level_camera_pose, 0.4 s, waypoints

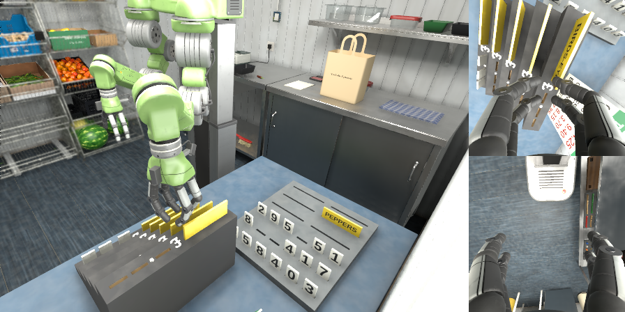R -464 515 1013, 0 100 0, 63 0 -78, 126, tips 18 -74 147, 18 74 147, -18 74 147, -18 -74 147. L -109 426 450, 8 99 -9, 89 -12 -44, 15, tips 18 15 146, 18 -16 146, -18 -16 146, -18 16 146. Base. Camera 678, 2 52 85, 100 -4 0
R384629503500600500563500422126t500500500i500500500m500500500r500500500 L473606362508599491589488456015t500500500i500500500m500500500r500500500 B500500500

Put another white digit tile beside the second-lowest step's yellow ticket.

L509606370509599494599490493015
